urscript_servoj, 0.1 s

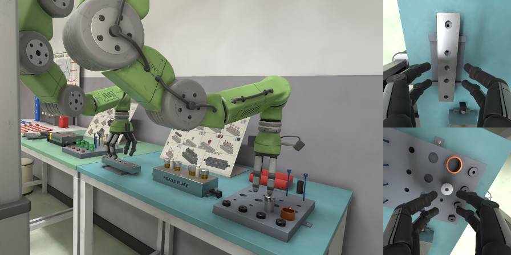R joints 15 -21 64 61 133 131 -82, 455 -294 72, 0 1 -100, -94 -34 0, 34, tips 18 -25 147, 18 25 147, -18 25 147, -18 -25 146. L joints 21 -20 56 66 135 127 -66, 434 331 45, 0 0 -100, 100 0 0, 60, tips 18 38 147, 18 -38 147, -18 -38 147, -18 38 147. Torso joints 832. Base. Camera -198 -546 299, 78 62 -12, 63 -78 6
servoj([0.2571, -0.3609, 1.1099, 1.0623, 2.3182, 2.2849, -1.4335]) # right
rq_move(187) # right
set_thumb([0.018, -0.025, 0.147]) # right
set_index([0.018, 0.025, 0.147]) # right
set_middle([-0.018, 0.025, 0.147]) # right
set_ring([-0.018, -0.025, 0.146]) # right
servoj([0.3642, -0.3522, 0.9823, 1.1488, 2.3565, 2.2196, -1.1509]) # left
rq_move(134) # left
set_thumb([0.018, 0.038, 0.147]) # left
set_index([0.018, -0.038, 0.147]) # left
set_middle([-0.018, -0.038, 0.147]) # left
set_ring([-0.018, 0.038, 0.147]) # left
set_torso([0.832])
set_base([0.000, 0.000, 0.0000])

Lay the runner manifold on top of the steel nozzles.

servoj([0.2596, -0.3608, 1.1074, 1.0643, 2.3178, 2.2784, -1.4330]) # right
set_index([0.018, 0.026, 0.147]) # right
set_middle([-0.018, 0.024, 0.146]) # right
set_ring([-0.018, -0.024, 0.146]) # right
rq_move(133) # left
